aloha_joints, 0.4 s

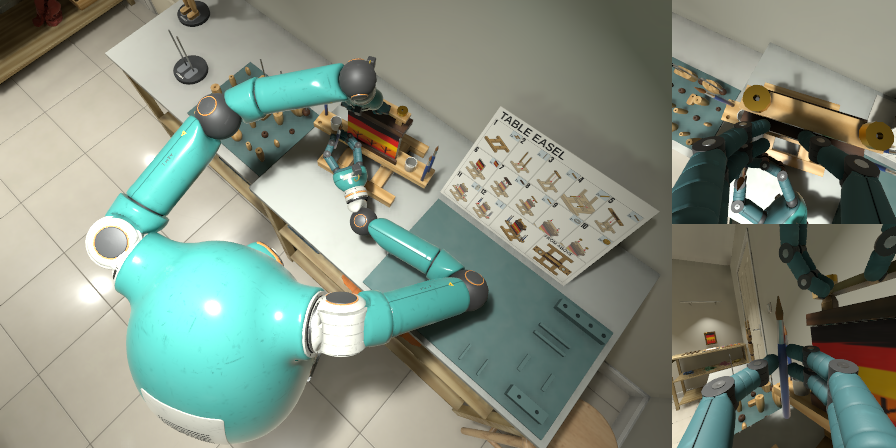R joints 57 64 -60 127 125 43 27, 536 -75 182, 81 56 20, 58 -81 -9, 6, tips 0 -13 145, 12 9 147, -12 10 146. L joints 127 14 -64 57 -109 96 -23, 590 -132 266, 43 1 -90, -1 -100 -1, 30, tips 0 24 145, 12 -23 147, -12 -23 147. Torso joints 416. Base. Camera -25 -278 1102, 33 13 -93, 32 -95 -2
[2.216, 0.245, -1.114, 0.987, -1.897, 1.674, -0.401, 0.24, 0.000, 0.024, 0.145, 0.012, -0.023, 0.147, -0.012, -0.023, 0.147, 0.998, 1.115, -1.049, 2.217, 2.176, 0.749, 0.477, 0.05, 0.000, -0.013, 0.145, 0.012, 0.009, 0.147, -0.012, 0.010, 0.146, 0.416, 0.000, 0.000, 0.000]

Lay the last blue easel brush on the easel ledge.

[2.216, 0.243, -1.113, 0.984, -1.898, 1.672, -0.400, 0.25, 0.000, 0.025, 0.146, 0.012, -0.023, 0.147, -0.012, -0.023, 0.147, 1.317, 0.880, -1.164, 2.062, 2.661, 0.951, 0.070, 0.00, 0.000, -0.007, 0.143, 0.012, 0.005, 0.145, -0.012, 0.006, 0.145, 0.416, 0.000, 0.000, 0.000]
